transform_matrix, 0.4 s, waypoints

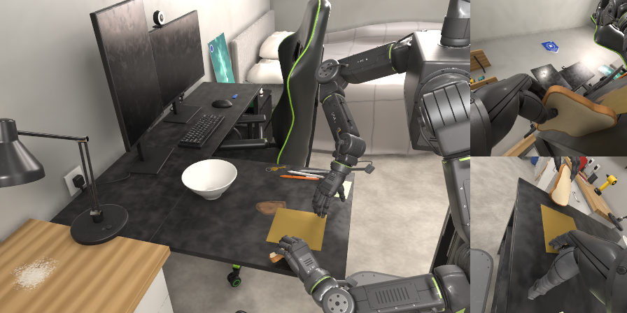R 287 28 18, -7 -5 -100, 58 81 -8, 81, tips 13 -10 103, 18 89 104, 3 90 105, -11 90 102, -24 88 86. L 378 301 86, 65 -58 -49, -36 33 -87, 9, tips 12 -27 104, 18 -49 105, 3 -49 105, -11 -44 103, -23 -46 92. Camera 248 959 772, 30 -80 -52, -95 -31 -7
right matrix: -0.815 0.575 -0.070 0.287 0.579 0.814 -0.046 0.028 0.030 -0.078 -0.996 0.018; gripper: 0.081; thumb: 0.013 -0.010 0.103; index: 0.018 0.089 0.104; middle: 0.003 0.090 0.105; ring: -0.011 0.090 0.102; little: -0.024 0.088 0.086
left matrix: -0.669 -0.363 0.649 0.378 -0.744 0.327 -0.584 0.301 0.000 -0.873 -0.488 0.086; gripper: 0.009; thumb: 0.012 -0.027 0.104; index: 0.018 -0.049 0.105; middle: 0.003 -0.049 0.105; ring: -0.011 -0.044 0.103; little: -0.023 -0.046 0.092

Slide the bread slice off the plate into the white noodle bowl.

right matrix: -0.816 0.571 -0.090 0.286 0.577 0.814 -0.064 0.027 0.037 -0.104 -0.994 0.012; middle: 0.004 0.092 0.106
left matrix: -0.656 -0.350 0.669 0.408 -0.755 0.333 -0.565 0.275 -0.025 -0.876 -0.482 0.107; gripper: 0.008; thumb: 0.012 -0.028 0.104; middle: 0.003 -0.050 0.105; ring: -0.010 -0.044 0.102
